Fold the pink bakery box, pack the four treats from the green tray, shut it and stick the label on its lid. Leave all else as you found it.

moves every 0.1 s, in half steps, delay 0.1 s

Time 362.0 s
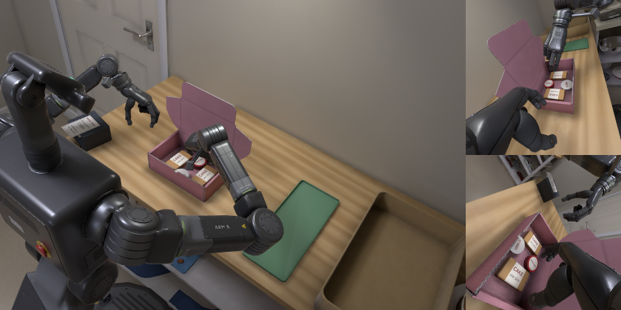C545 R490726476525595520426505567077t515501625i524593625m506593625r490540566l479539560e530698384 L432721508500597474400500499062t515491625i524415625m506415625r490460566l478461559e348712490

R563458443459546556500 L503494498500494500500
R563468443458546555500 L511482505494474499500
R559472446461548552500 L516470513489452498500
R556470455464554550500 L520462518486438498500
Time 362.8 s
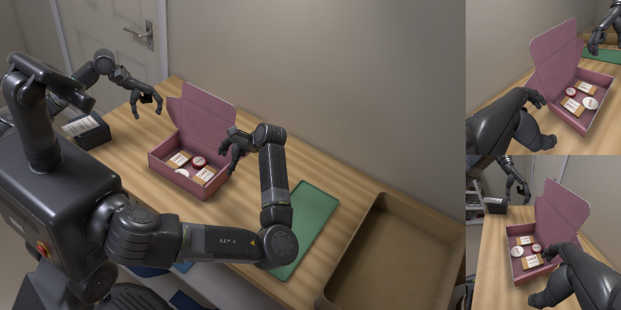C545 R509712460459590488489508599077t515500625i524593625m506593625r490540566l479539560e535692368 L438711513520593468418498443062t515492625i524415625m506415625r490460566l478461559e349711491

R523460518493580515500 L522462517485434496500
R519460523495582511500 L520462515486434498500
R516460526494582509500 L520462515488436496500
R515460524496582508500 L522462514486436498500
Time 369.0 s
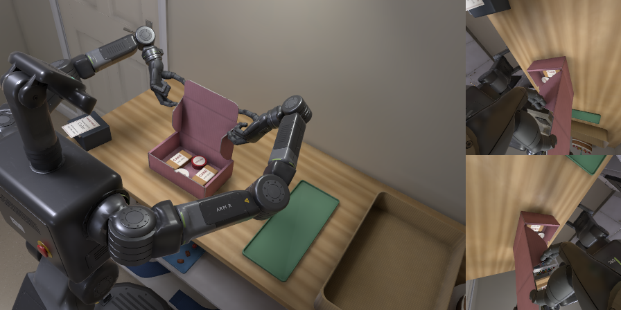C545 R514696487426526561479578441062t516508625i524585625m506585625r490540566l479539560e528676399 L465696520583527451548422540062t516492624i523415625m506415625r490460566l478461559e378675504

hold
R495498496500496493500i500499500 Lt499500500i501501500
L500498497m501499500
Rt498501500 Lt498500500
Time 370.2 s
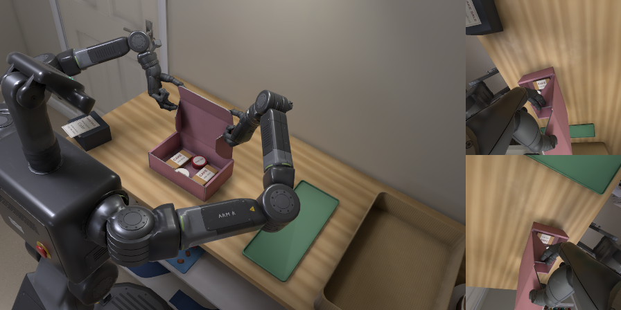C545 R507697483442534574509593465063t516507624i523586625m506585625r490540566l479539560e536676381 L464696513590534472536407503063t516493624i524414625m506416625r490460566l478461559e358675504

R484526484545500463500t496502500 L492528481550500470500i501503501
R487528489536492467500m499499500 L495530486543508477500t498497501m500501500
R495532493523482474500 L495532493534518488500t498496501i501500501
R503536500508472477500t496504500 L497536502524528503500
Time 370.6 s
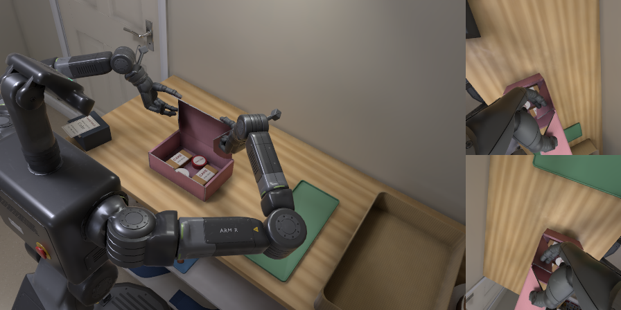C545 R505701480446527580530595489064t515505624i523584625m506586625r490540566l479539560e538681370 L462701510594527477521405476064t515495625i524418626m507414625r490460566l478461559e347679502

R510538503493464480500 L500536510518538514500t498499500i501500500
R515538507480458482500t497507501i501501501 L502536516510542525500t500493500i500503500m500503500r500500499
R516532508472460485500t499508501i501502501 L501532519505540531500t501484499i499507499m499507499r500500497l501500498
R513524508472464488500 L502524516501534529500t502475498i499511498m499511498
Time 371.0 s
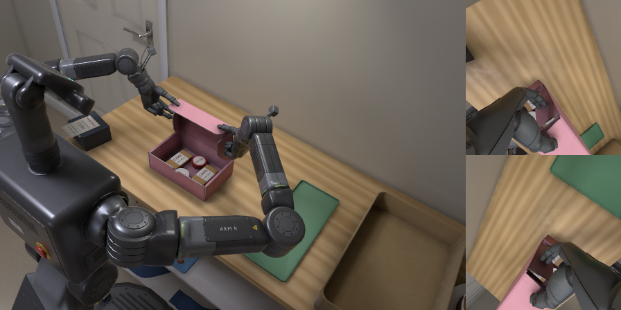C545 R507708480432540561544589490066t512504624i524585626m506586625r490540566l479539560e537680376 L461708512581540457525411463061t514495625i524420626m506417625r490460565l478460559e353679503

R508514504478474493500t501510500 L501514509499526523500t501481499i499506499m500506499r500500497l501500497
R504506499488484496500 L500508503498516514500t501487499i500505500m500504500r500500497
Lt501495500i500501501m500499501r500500497l500500498
Rt502506500 Lr500500497l500500498
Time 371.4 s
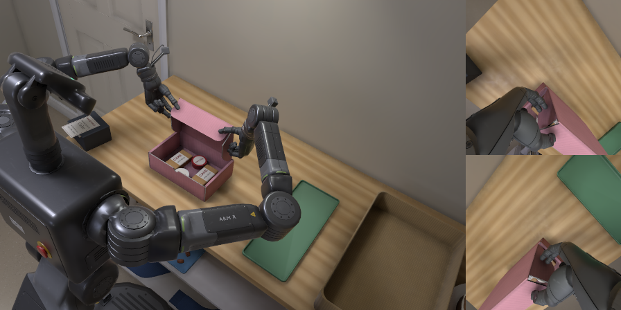C545 R508710480426548548548587487062t513509625i525586626m506586625r490540566l479539560e535679382 L461709513571547448529413460049t514489624i523426625m506424624r490460562l479460556e359677504

Lt501496500l500500498
Rt503505500i499500499m500499501 Lt501497500i500499500m500498501r500499498l500499498
R499484498500510503500 L499488498498492501500t501498500i500498500r500498500l500499500
R496466498499520508500 L499468496494482499500m500498500r500499501l500500501
R496456498494528516500e503484493 L501458494484474502500t500498500i500499500r500500503l501501502
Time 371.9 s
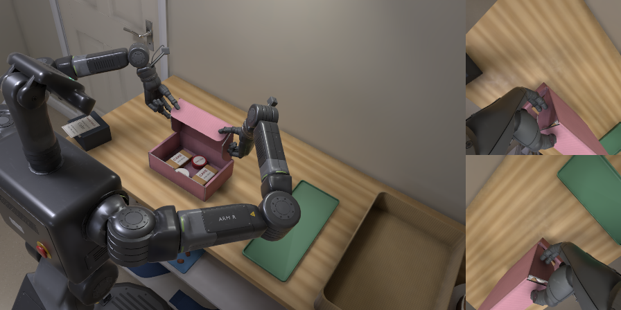C545 R508708480428547550547587485061t514510625i524586625m506587626r490540566l479539560e535678382 L461708513572547449530413462052t515490625i523424625m506422625r490459560l478459554e359677504

R495464496489530525500t502503499e501484502 L501466494474472501500t500499500l501501502
R489484488498524521500 L497486485479476495500t500498500i500503500m500501500r500500502l500500502
R480508475514518510500t501500499m501498499 L486506470496482483500r500500502l500500502
R469524460532510490500t501499500m500498499 L474522457520490473500t500499500
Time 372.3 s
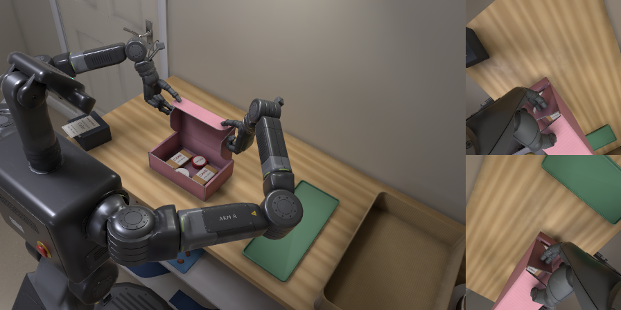C545 R507703480432540562531592475059t516512624i524586625m506586626r490540566l479539560e537677377 L461703512581540457534408479052t515489625i524423626m506421625r490459562l479460557e355677504

R464532449543504477500 L466532448537496469500e404518475
R462536446547500469500t500500501 L463538445546500468500i500501500r500500501
R463540448547500469500t500500501 L465540447547500469500l500500501
R469542456544498469500 L471542452545502470500
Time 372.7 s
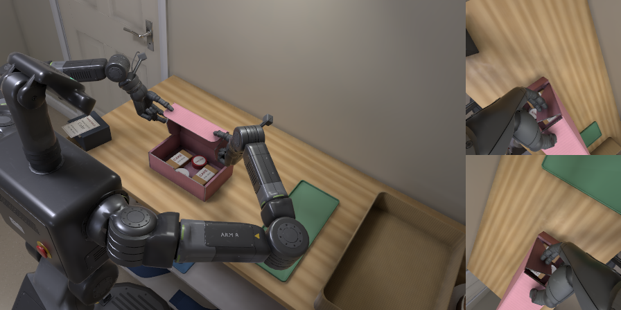C545 R501709471440531574545589500061t517509624i524586625m506585625r490540566l479539560e538683359 L455709503590531469516411458052t516490625i524425625m506422625r490459564l479461558e336681498

R475544464538496468500t499500500 L475544461543504474500
R477546467536496467500t498500500 L478548466543506477500
R478546469534496468500t498500500 L478548469542504480500
R491532474524498478500 L480534482530504486500
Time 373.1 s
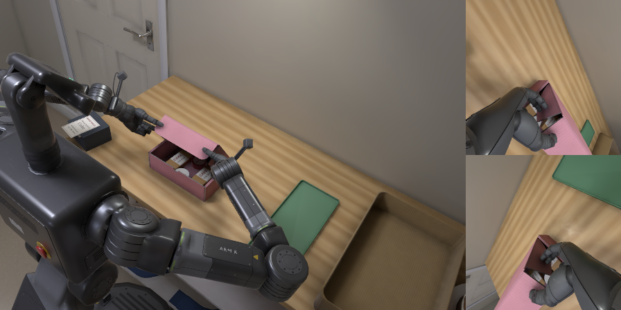C545 R495718464444523579563574523062t516508624i524586625m506585625r490540566l479539560e536690347 L449717496594523474500426433052t516490625i524425626m506422625r490459564l478461558e326686492

R507514483512498489500m500500501e490518468 L483514497e476516480
R513500491t499500500 L489502508504500499500
hold
L499500506
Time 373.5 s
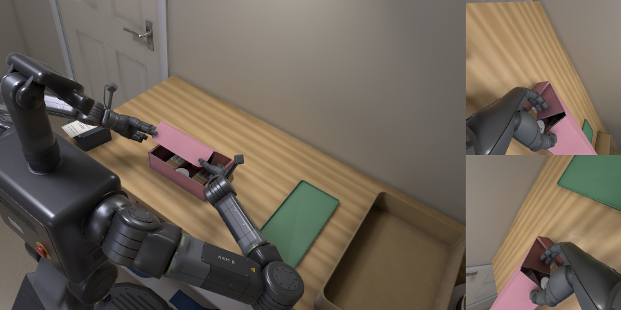C545 R496721460445521581568567529063t515508625i524586625m506585626r490540566l479539560e535692343 L446720494595521475496433426052t516491625i524425626m506422625r490459564l478461558e323688489

hold
hold
Rt500501500
hold
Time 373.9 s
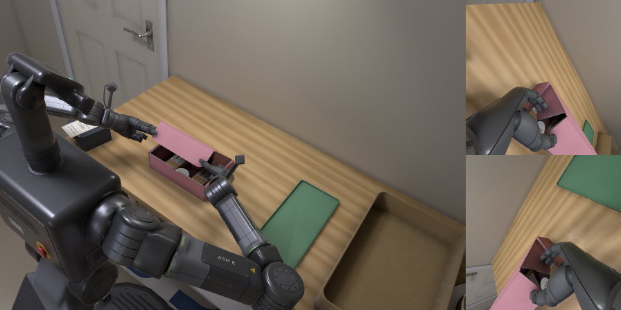C545 R496721460445521581568567529063t515508625i524586625m506585626r490540566l479539560e535692343 L446720495595521476496433426053t516491625i524425626m506422625r490459564l478461558e323688489

R501500502m500500499
R502500503
hold
Rm500501500
hold
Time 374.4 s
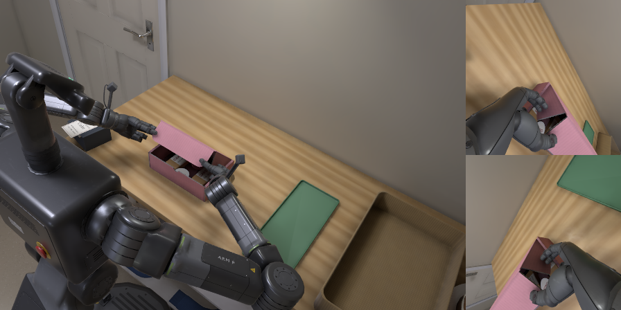C545 R496721461445521581568567529063t515507625i524586625m506586625r490540566l479539560e535692343 L446720495595521476496433426053t516491625i524425626m506422625r490459564l478461558e323688490

hold
R508488511513482466500t500496499i500505500m500505500 L482492537504508499500i500499500m500499501r500500501
R514476520522464435500 L465482569512514499500t499500500i500494500m500495501
R512472521521462426500t501495499 L470480575520522501500t499504500i500488500m500490500l500500501
R505476514514470436500t500498500 L492488547524530500500t499506500i500486500m500489500r500501501
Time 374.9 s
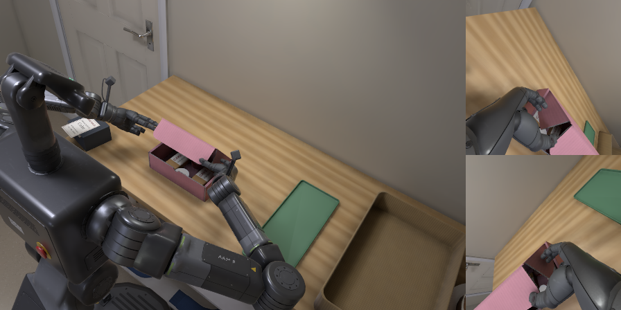C545 R498718463440532573579539548073t515503624i524590625m506590625r490540566l479539560e535690343 L442718504592523469490438422058t515491625i524419626m506417626r490459565l478461559e319682488

R500478510507474444500 L508494531527534500500t500506500
R500478510505474445500t499500501 L511496526529536499500m500496500
R495480513497474448500t498501501e511468529 L512496524530536501500
R489482515488476449500 L512496521530536501500
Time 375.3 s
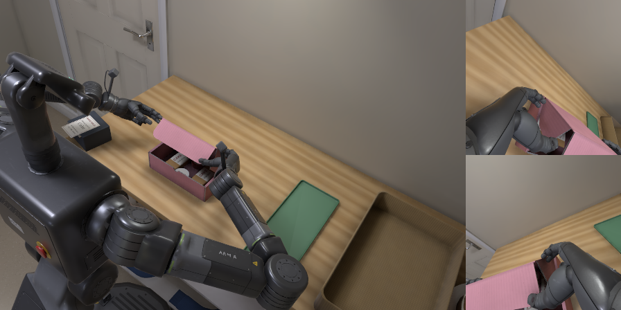C545 R498714465443552563578508563075t517501624i524591625m506590625r490540566l479539560e537686347 L443718510583530454471453417073t515497625i524410626m506410626r490460566l478461559e321681490

R483482517482478451500 L514496520529536499500
R476486522478476452500t498503500 L513498522530538501500
R458490537466466448500 L518498529540548501500e543534519
R435496556449458445500t499501500i500498500 L523494535550560501500e561544523
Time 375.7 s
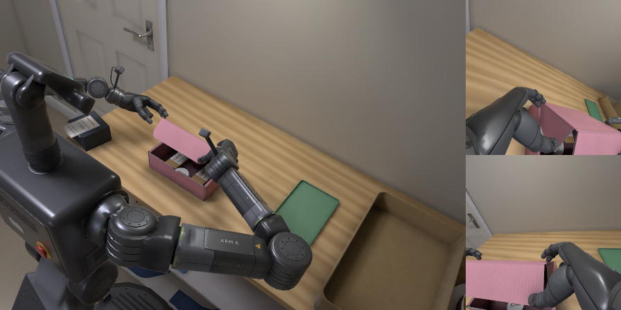C545 R494713469455578544566495575074t514502624i524591625m506591625r490540566l479539560e539679360 L446718514569542441449470419073t515497625i524410626m506409626r490460566l478461559e327684493

R414502569444454452500t500501500i500500501 L528496539554568501500e577538529
R401506575446456462500t500502500 L528494539556570499500
R399508569454462474500t500502500i500501500e431448665 L527494537556572499500
R404508558464470481500e425460637 L528494532557572501500
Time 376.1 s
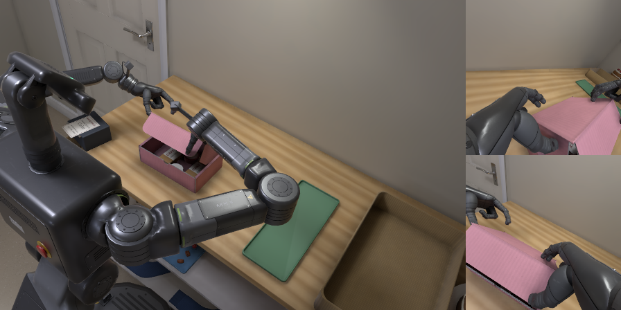C545 R477714481473596501541511590074t515502624i524591626m506592625r490540566l479539560e530666395 L450718521539565435416496445075t514500624i524410626m506409626r490460566l478461559e344690499

R426508531481484491500 L531494527559570500500t502497500
R446506504498494497500t500502500i500499500m500498501 L535496522559568500500
R469500480515500497500 L553504509558568498500
R476494473527500496500t500501500i500498500m500497501 L573512492558568495500
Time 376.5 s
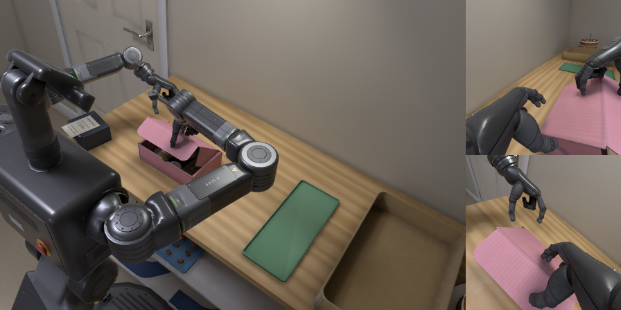C545 R466715484478597495536513593073t515504624i523591625m506592625r490540566l479539560e523663406 L456719527513587452401509491072t515497624i524410626m506409626r490460566l478461559e365687503

R489494478522500497500 L598528472555564491500t500501500
R495496489t500499500i500499500 L615536458552558487500
L619548450547552486500
L609552450541546488500e597504470
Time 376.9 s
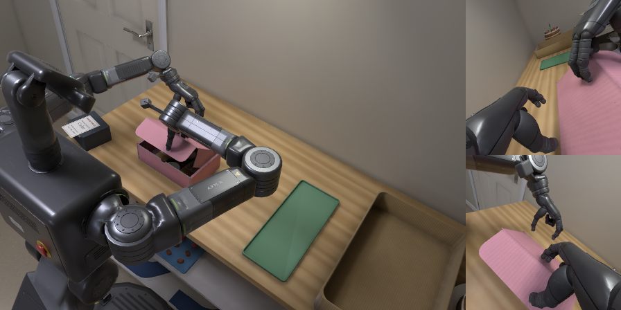C545 R465715482480598504536503593072t515503624i523590625m506591626r490540566l479539560e525664404 L477726521506598482407512535073t515497624i524410626m506409626r490460566l478461559e388687500

Rm500498499 L572564453527528493500
L538568461512512496500
Ri500501500 L509550474
Rm500499500
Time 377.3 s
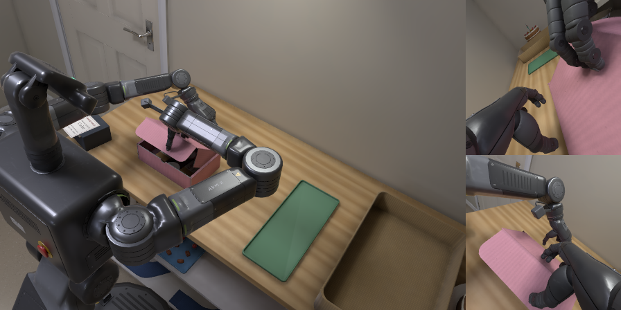C545 R465715482480598504536504593072t515503624i523591625m506590625r490540566l479539560e525665404 L487739514507599492413510548073t515497624i524410626m506409626r490460566l478461559e396691496

hold
Rm501500500
hold
L499498498
hold
R498498497
R498498494
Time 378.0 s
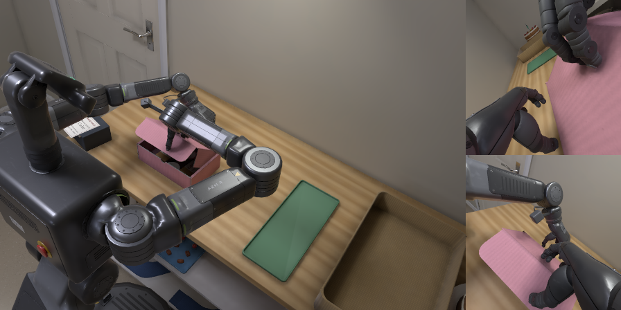C545 R465715482480598504536504593073t515503624i523591625m507591625r490540566l479539560e525665404 L487739514507599492413510547073t515497624i524410626m506409626r490460566l478461559e396691496

hold
Ri500499500
R499498498m499499501
hold
R497500495506500498500 L497500492500502500500
R496504491517502496500m500498500 L497506482500504500500
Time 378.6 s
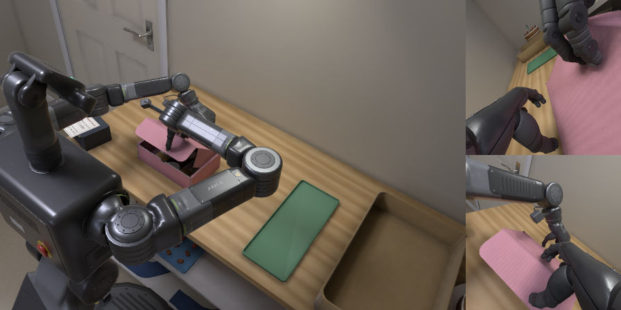C545 R464715482480598504536503593073t515503624i523591625m506591626r490540566l479539560e525665404 L487739514507599492413510547073t515497624i524410626m506409626r490460566l478461559e396692496

R495510486527502493500 L495508476
R496510483530502491500e510520486 L493506480
R498514487531502492500e508524487 L492500489502502499500
R500524493533500491500
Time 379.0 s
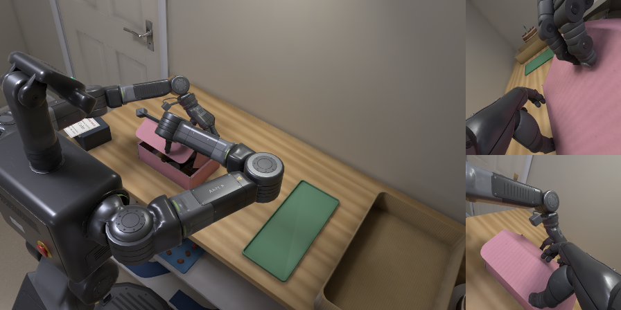C545 R464716480485597521537486592072t515503624i523591625m506590626r490540566l479539560e527668401 L486741511507599492413510549073t514497624i524410626m506409626r490460566l478461559e394693497

R504530502527498493500 Lt501500500
R509526513517498496500 Lt502500500
R515520521
R519520526496502501500m500501499
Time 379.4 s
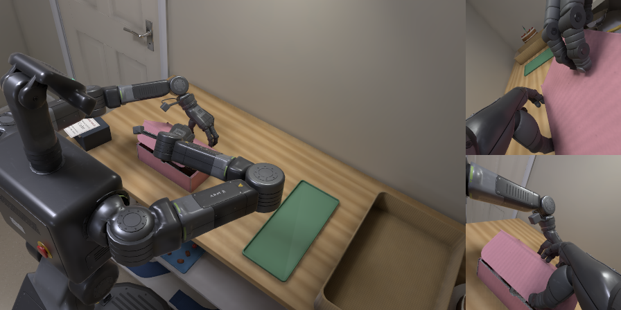C545 R465721482488593535535471589075t515500624i523591625m506590626r490540565l479539560e528675399 L486741511508599492414510550073t514497624i523409626m506409626r490460566l478461559e394694497

R520518528491502501500t499504501m500501500
R517516524490502503500m500501500
R512510516494500502500t499506501 Lt503501501
R507508507t498507501
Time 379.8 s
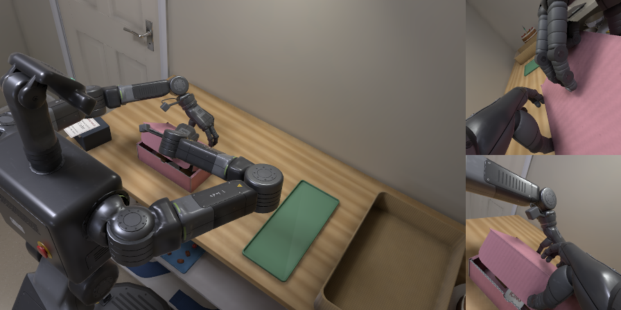C545 R468725486487595530536476590076t516499624i523591625m506591625r490540566l479539560e527675401 L486741511508599492414511550073t514497624i523409626m506409626r490460566l478461559e394694497

R502512499506500498500 Lt503501500
R498518494512500496500t498508500e501518494
R496524491515500497500e500526493 Lt502494500i500503500m500503499r500499499l501500499
R495522489514498495500t498507500e500530490 Lt502488500i500507500m500507499r500500497l501500497
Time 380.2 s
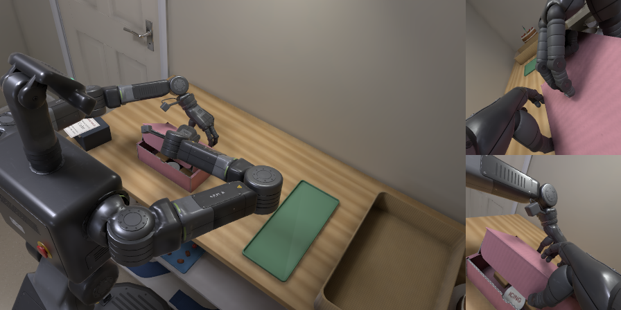C545 R468727486488594533536473589074t516502625i523591625m506591625r490540566l479539560e527677400 L486741511508599492414510550073t514497624i523409626m506409626r490460566l478461559e394693497

R492524486510498497500e500534490 Lt501487500
R490520483508500497500e500528493 Lt501493500i500503500m500502500r500500497
R484518474504500499500t498507500e498522497 Lt501501500i500499500m500498500r500500497l500500498
R477508467504500499500 Lt501505500i501498500m500496500l500500498
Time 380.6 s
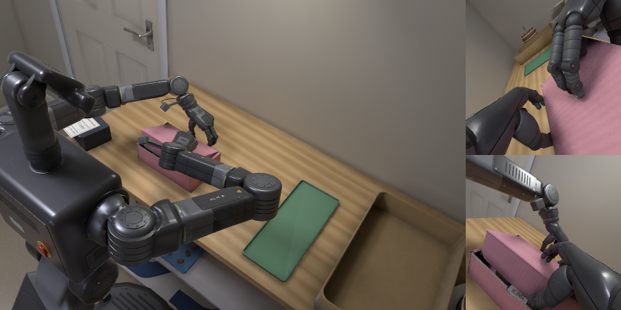C545 R467731484490592539534467588073t515502624i523591625m506591625r490541566l479539560e527682398 L486741511508599492414511550057t514486625i523415625m506415625r491460563l479460557e394693497

R476510466498500501500 Lt501506500i501497500r500499498l500500498
R478520472488502504500t500503500r499500500 Lt501505500m500498501r499499499l500499499
R484532482477502506500t501498500m500495500 Lt500506500i500497500m500497501r500501503l500500502
R491536494470502509500t501495500m500494500 Lt500505500
